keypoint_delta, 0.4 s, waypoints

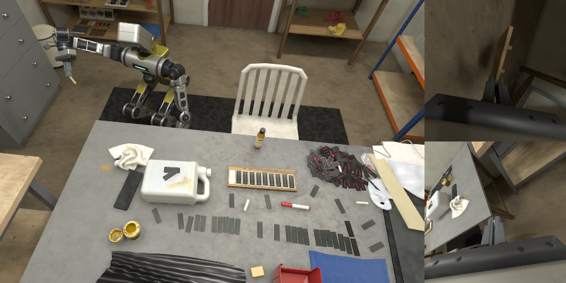R -722 934 1096, 11 70 -71, -89 39 25, 1. L -271 1671 840, -21 63 -75, -18 -78 -60, 5. Base. Camera 1848, 4 81 59, 100 -4 0

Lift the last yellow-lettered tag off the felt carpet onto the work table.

R501499500497501502505498499 L500499500502502503500494497 B520501546
